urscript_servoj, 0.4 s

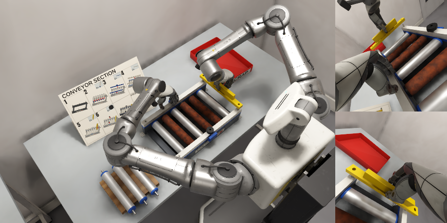R joints 109 48 -105 108 -83 99 -18, 503 -179 165, 0 0 -100, 4 -100 0, 11, tips 16 36 134, 25 63 135, 7 64 135, -11 63 131. L joints 79 54 -72 103 113 -56 -40, 609 77 120, 1 -1 -100, 13 99 -1, 37, tips 14 -22 134, 25 -76 135, 6 -75 134, -12 -80 132. Torso joints 694. Base. Camera -102 595 1303, 47 -34 -82, -62 -79 -3
servoj([1.9043, 0.8362, -1.8396, 1.8821, -1.4460, 1.7258, -0.3155]) # right
rq_move(228) # right
set_thumb([0.016, 0.036, 0.134]) # right
set_index([0.025, 0.063, 0.135]) # right
set_middle([0.007, 0.064, 0.135]) # right
set_ring([-0.011, 0.063, 0.131]) # right
servoj([1.3745, 0.9342, -1.2583, 1.8027, 1.9739, -0.9824, -0.6931]) # left
rq_move(163) # left
set_thumb([0.014, -0.022, 0.134]) # left
set_index([0.025, -0.076, 0.135]) # left
set_middle([0.006, -0.075, 0.134]) # left
set_ring([-0.012, -0.080, 0.132]) # left
set_torso([0.694])
set_base([0.000, 0.000, 0.0000])

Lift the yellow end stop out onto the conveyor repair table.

servoj([1.9092, 0.8400, -1.8376, 1.8796, -1.4424, 1.7301, -0.3223]) # right
rq_move(255) # right
set_thumb([0.015, 0.054, 0.128]) # right
set_index([0.024, 0.053, 0.131]) # right
set_middle([0.007, 0.060, 0.133]) # right
set_ring([-0.011, 0.060, 0.130]) # right
servoj([1.4090, 0.9344, -1.3082, 1.9085, 1.9323, -0.9190, -0.5830]) # left
rq_move(153) # left
set_thumb([0.014, -0.021, 0.134]) # left
set_index([0.025, -0.079, 0.136]) # left
set_middle([0.007, -0.079, 0.135]) # left
set_ring([-0.011, -0.081, 0.132]) # left
set_torso([0.690])
set_base([0.000, 0.000, -0.0003])
